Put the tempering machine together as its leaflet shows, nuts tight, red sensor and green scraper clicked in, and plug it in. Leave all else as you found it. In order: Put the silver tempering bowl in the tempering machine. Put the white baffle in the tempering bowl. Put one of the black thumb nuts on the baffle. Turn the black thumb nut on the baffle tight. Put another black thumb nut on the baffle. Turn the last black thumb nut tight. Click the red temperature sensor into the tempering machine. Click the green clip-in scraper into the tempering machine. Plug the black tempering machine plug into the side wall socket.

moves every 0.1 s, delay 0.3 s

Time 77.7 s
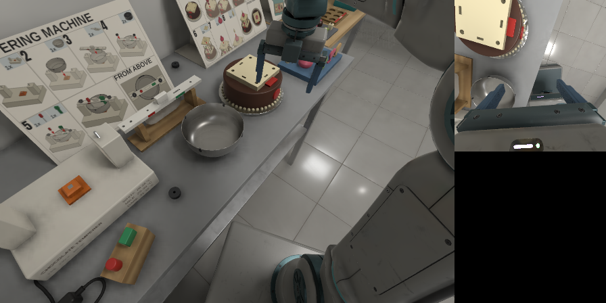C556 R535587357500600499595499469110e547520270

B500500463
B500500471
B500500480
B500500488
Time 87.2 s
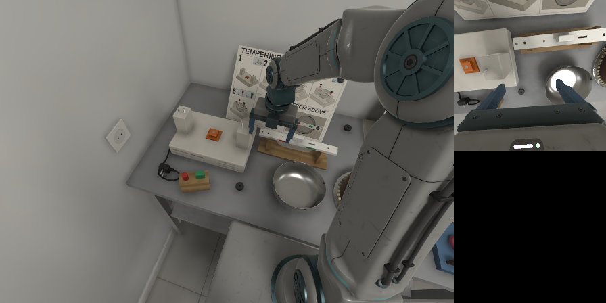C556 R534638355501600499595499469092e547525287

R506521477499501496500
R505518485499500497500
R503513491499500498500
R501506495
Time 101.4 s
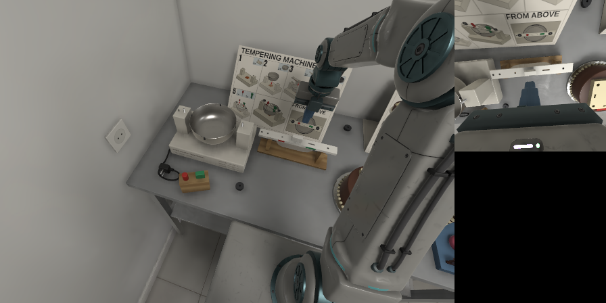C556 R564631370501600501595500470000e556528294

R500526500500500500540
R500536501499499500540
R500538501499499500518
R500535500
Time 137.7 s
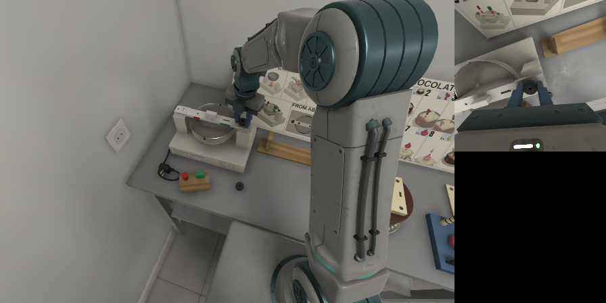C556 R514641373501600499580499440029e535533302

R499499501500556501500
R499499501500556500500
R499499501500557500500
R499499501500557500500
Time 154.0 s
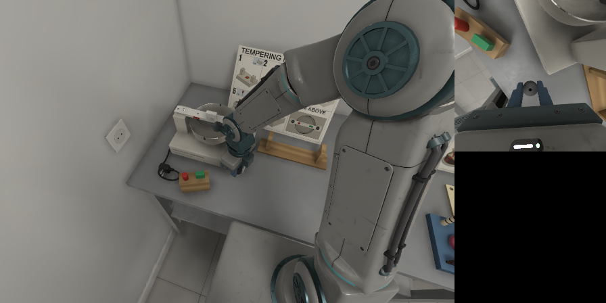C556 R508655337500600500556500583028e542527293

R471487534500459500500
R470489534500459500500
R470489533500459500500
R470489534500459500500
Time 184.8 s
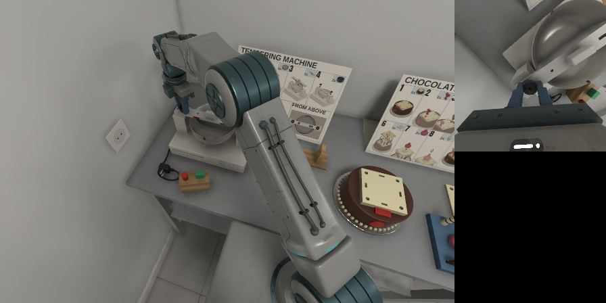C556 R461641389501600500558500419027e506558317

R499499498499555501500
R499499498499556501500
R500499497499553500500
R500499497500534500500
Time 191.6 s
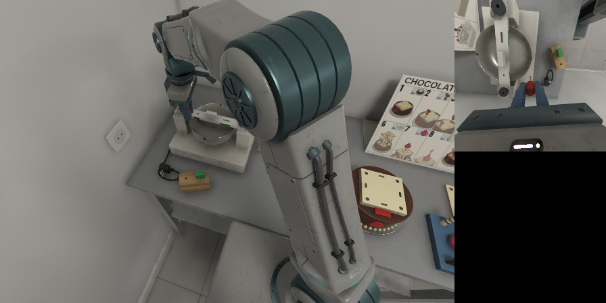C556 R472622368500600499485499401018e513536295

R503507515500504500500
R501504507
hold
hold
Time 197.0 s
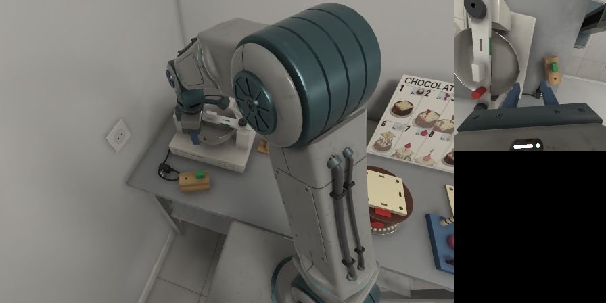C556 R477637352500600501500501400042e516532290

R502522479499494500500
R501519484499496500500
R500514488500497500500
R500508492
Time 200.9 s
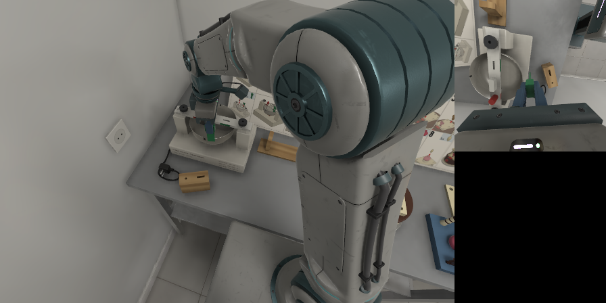C556 R489625356500600500490500401015e524527284

R515501529500508500500
R510507520500505500500
R506508512500503500500
R503505505
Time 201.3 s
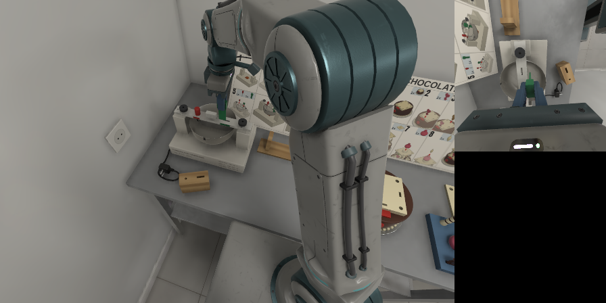C556 R498620373500600500475500403015e523531293

hold
R500500499501500500500
R500500499
hold
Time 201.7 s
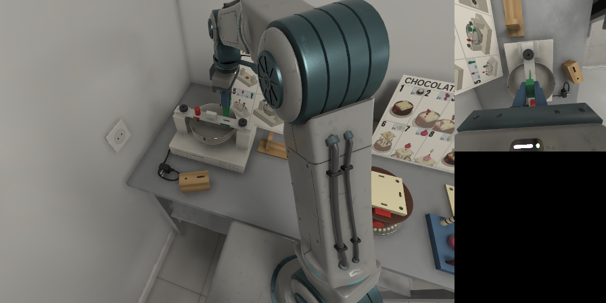C556 R500622378500600500471500404015e523534298

hold
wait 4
R500507500
R500513500
R500513500
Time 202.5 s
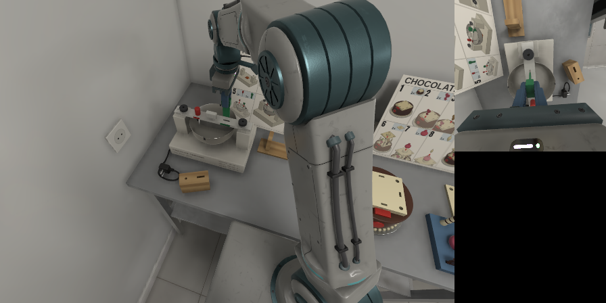C556 R500622377500600500471500404015e523533297

R501510499
R501508499
R500508500
R500512500
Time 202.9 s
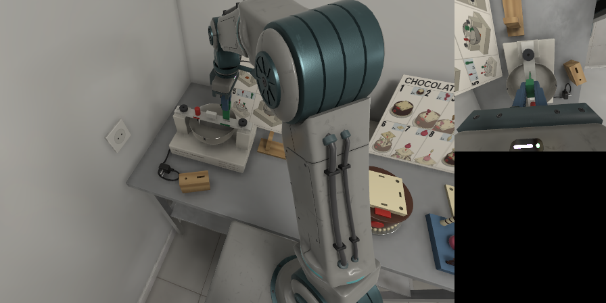C556 R500626377500600500471500404015e522534298

R500517500
R501520500
R500521500
R500519500
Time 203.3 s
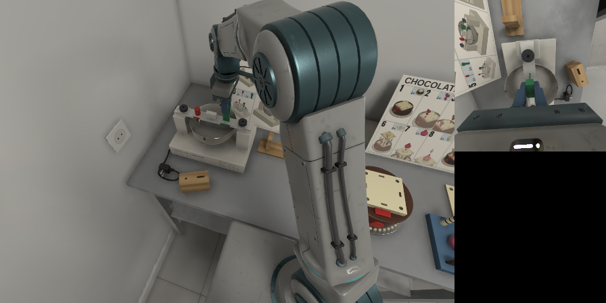C556 R500630377500600500471500404015e521535299

R500515500
R500512500
R500510500
R500511500
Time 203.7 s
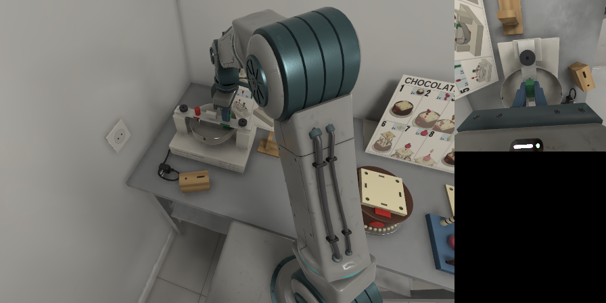C556 R500639377500600500471500404015e520537302

R500514500
hold
hold
R500509500
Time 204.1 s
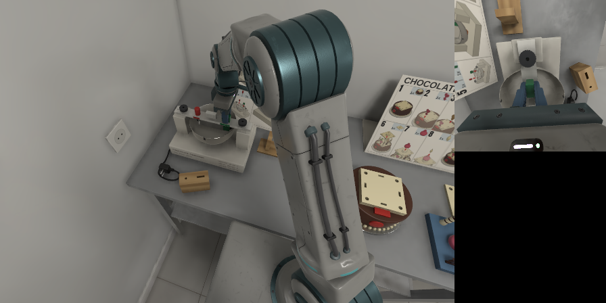C556 R500641378500600500471500404015e519538304

R500505500
R500501499
R500498499
R500497499
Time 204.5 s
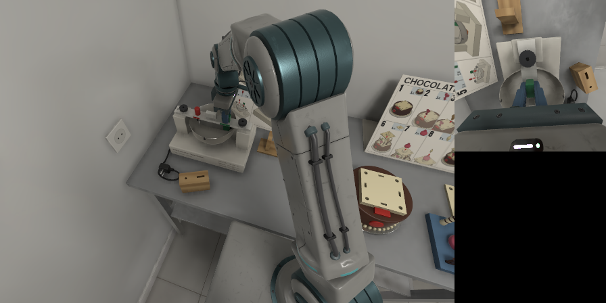C556 R500641378500600500471500404015e519538304

hold
hold
R500497500500500500514
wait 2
R501500500
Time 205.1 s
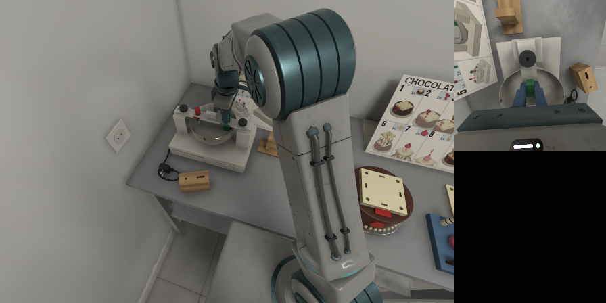C556 R500641377500600500471500404015e520538303

R501494500
R501482499
R499469498499497501526
R497459497497491501500
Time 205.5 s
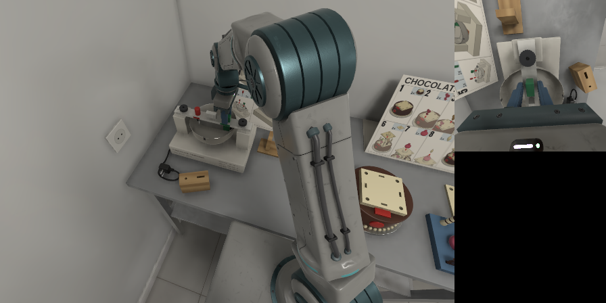C556 R500640377500600500471500404029e520538303

R486467493495483503530
R467488485494475507500
R454507480493471509500
R450514478493471509500
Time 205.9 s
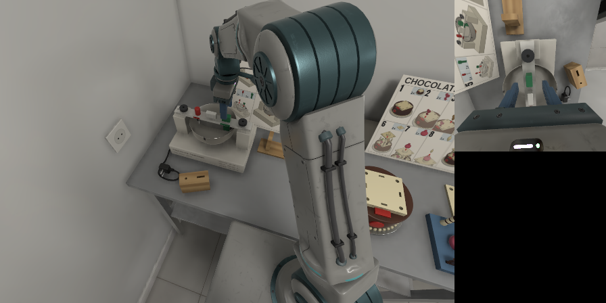C556 R500628377499600499477498403055e522535300

R450515477493471509500
R450514477494472510500
R451514477494472510500
R451514477493472510500
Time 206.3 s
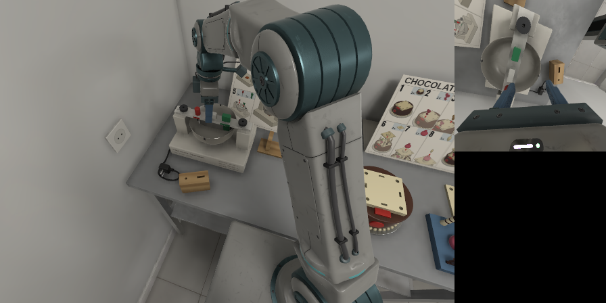C556 R483628369491599487517489402064e521537302

R452516477493471510500
R453518477494471510500
R460525480494472511500
R471536485494474512500
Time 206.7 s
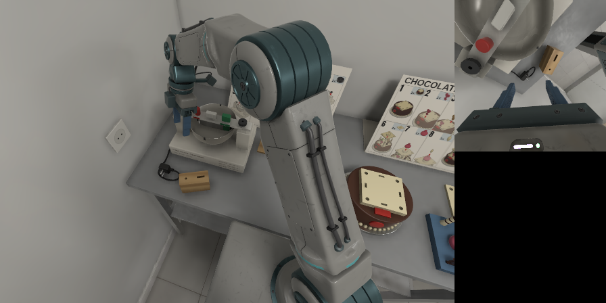C556 R462634359486595472557485419064e515543308

R483542492495478511500
R493539497497483510500
R499531499498489508500
R501522499499493505500
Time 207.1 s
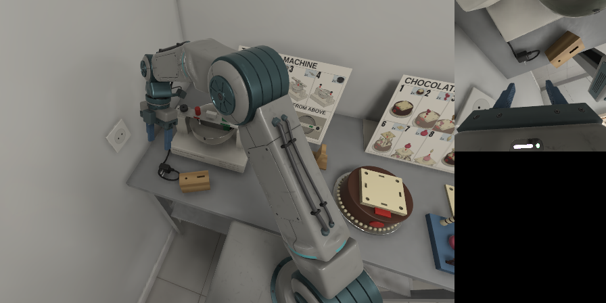C556 R445645351486590458587490451064e508556316

R501512500499496503500
R500505500
hold
hold
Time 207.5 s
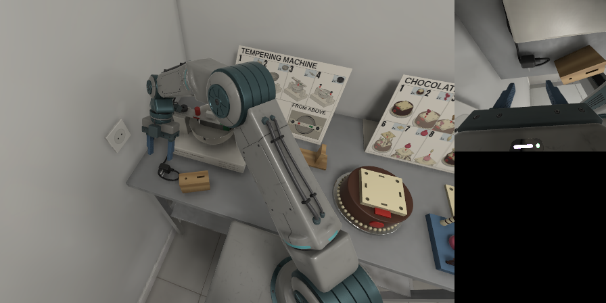C556 R443659349485586451595499469064e506565323

hold
hold
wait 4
R500509500500499499500
R500519501500499498497
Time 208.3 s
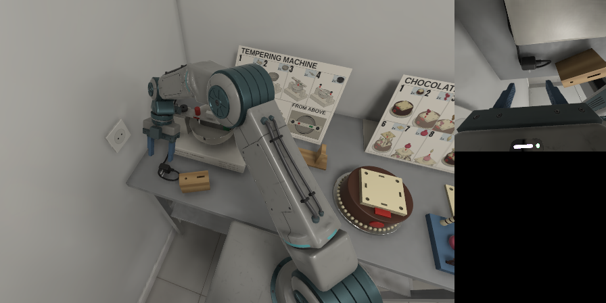C556 R443660350485586451595500470064e506566324

R499525501
R499524501500499499497
R500521500
R500518500
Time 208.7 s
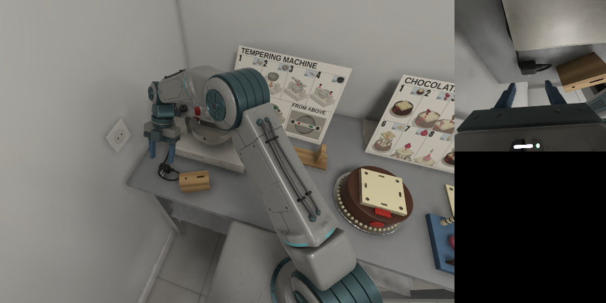C556 R443665350487586450596498471061e505569325

R500514500
R500511500
R500506500
R500501500501500500497
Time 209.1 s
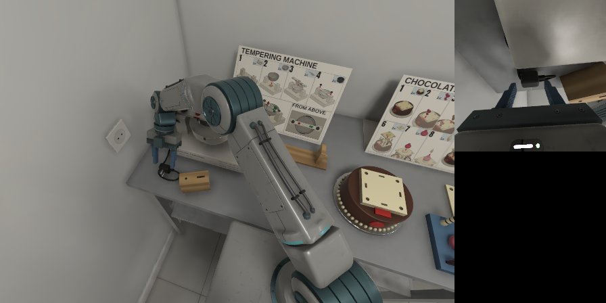C556 R443674350488586450596497472058e503575327

hold
R500499500500500500460
R500500500500500500460
R500500500500501500490
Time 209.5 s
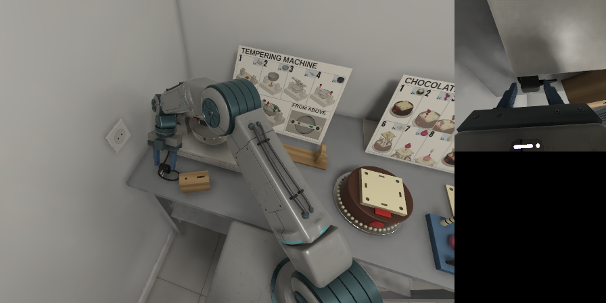C556 R443676350488586451596498472055e502576327

R501500500500500500490
R501500500500500500490
hold
hold
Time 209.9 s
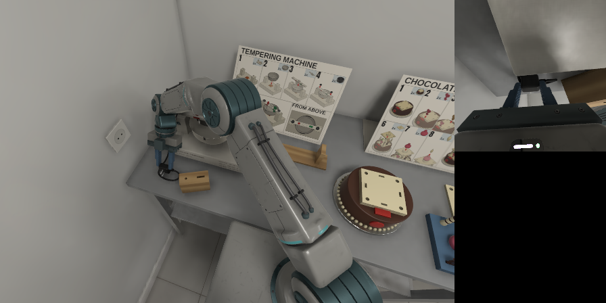C556 R443676350487586451596498472039e502576327

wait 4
R500487500
R500474500
R499467499503502502500
R497468499506505504500
R494475500511509507500
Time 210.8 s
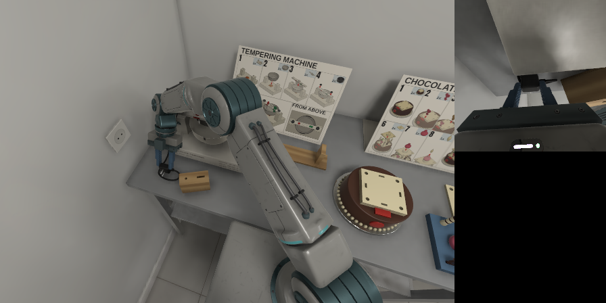C556 R443674350488586451596498472039e503575327

R493484501515512509500
R492489501518514510500
R491491501519515511500
R491492501519516511500
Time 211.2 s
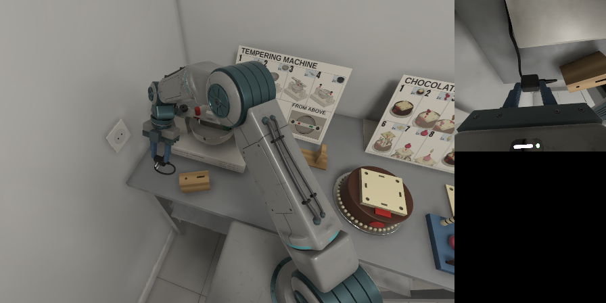C556 R441662350479589460593506465039e507562321

R492492502519516511500
R492491502519515511500
R493491502519515511500
R494491502519515511500
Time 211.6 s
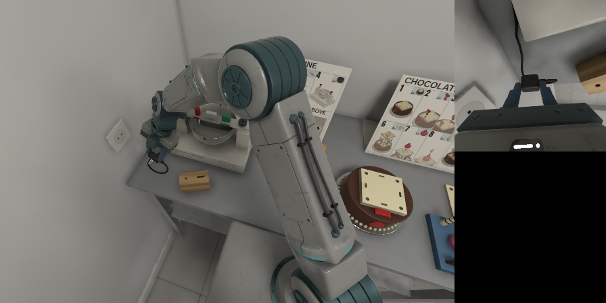C556 R437658350459591491581532451039e513548312

R495491502519515510500
R495491502518515509500
R494491501518515509500
R495490501518514509500
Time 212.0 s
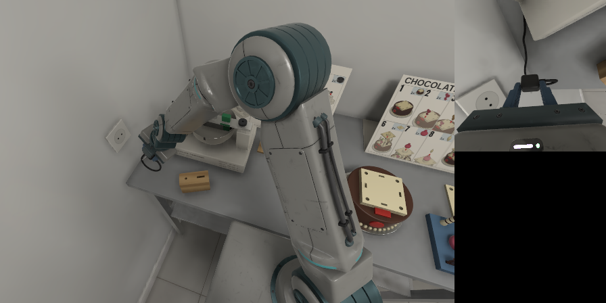C556 R434655351447581526562558447039e516541306

R496490501518514509500
R497490500517514509500
R497490500517514509500
R497490500518514509500
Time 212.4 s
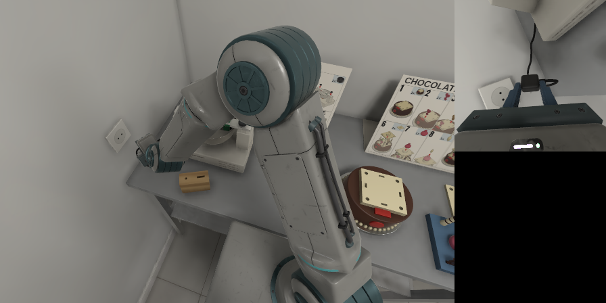C556 R432651351446563556542578454039e512541303

R497490499518514509500
R498489498517514509500
R498489499517514508500
R499490499516513508500
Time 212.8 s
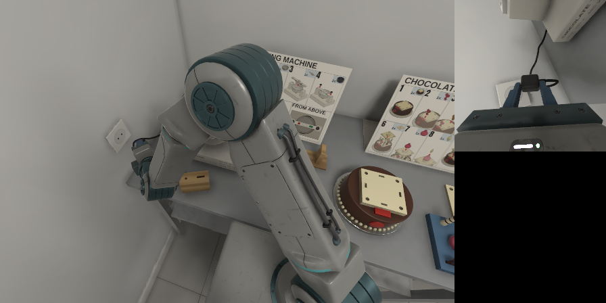C556 R431647351453539579523592468039e501547302

R499491498514512507500e473522492
R499493497511509505500
R500495497507506503500
R501498499504503502500
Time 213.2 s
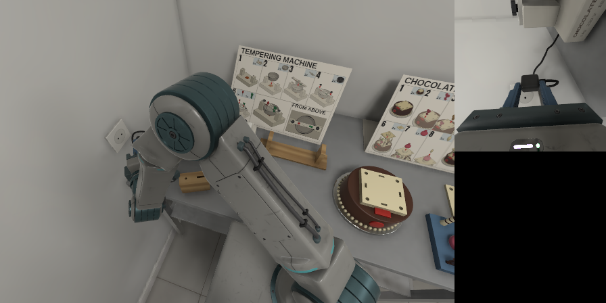C556 R430642351467513594506599489039e489556300

hold
hold
hold
hold
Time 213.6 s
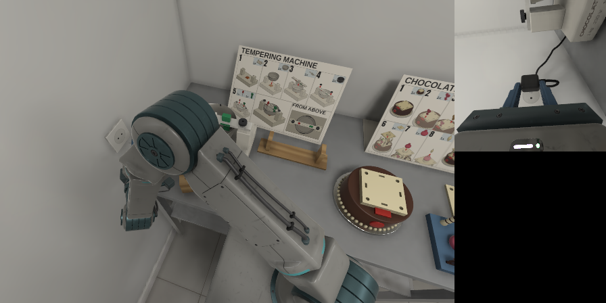C556 R430640350476500597500600500039e483561298

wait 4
R491499503
R483498506
R480498506
R482498505
R486498504
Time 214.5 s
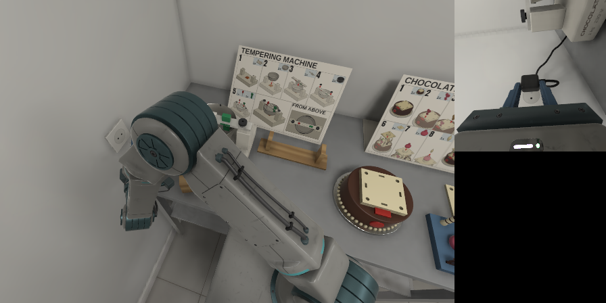C556 R428640350476500597500600500039e482562298

R490499503501500500500
R492500502
R493499502
R495499501
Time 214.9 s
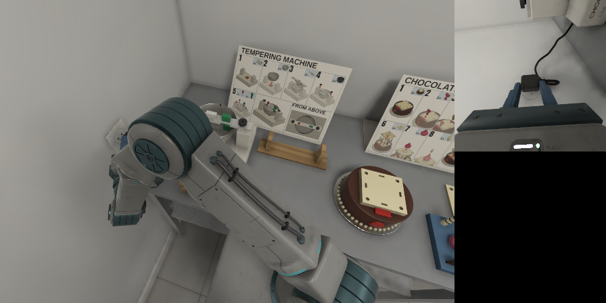C556 R421640353476500597500600500039e480564298

hold
hold
R494500502
R491500504
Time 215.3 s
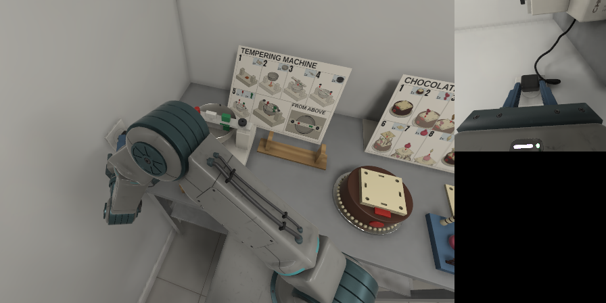C556 R419640353477500597501600500039e479566298

R489500505500497501500
R491500505
R490500505500497500500
R488500507500496500500
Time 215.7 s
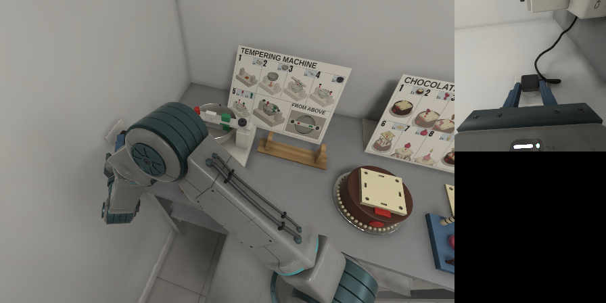C556 R417640354477500597500600501039e479566298

R487500507
R486500508
hold
hold
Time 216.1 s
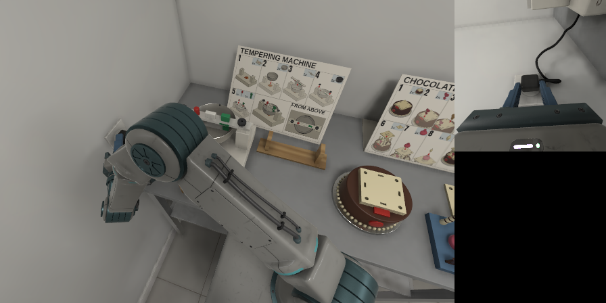C556 R415640355476500597501600500039e478567299

R493500504500497501500
R497500502500498501500
R500500499500499501500
R503500498500500501500
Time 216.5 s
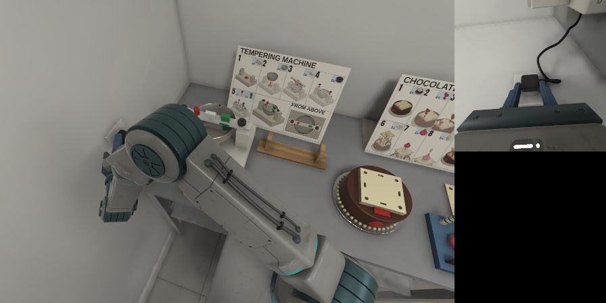C556 R415640355477500597501600500039e477567299

R503500497
hold
hold
R503500497500500501517
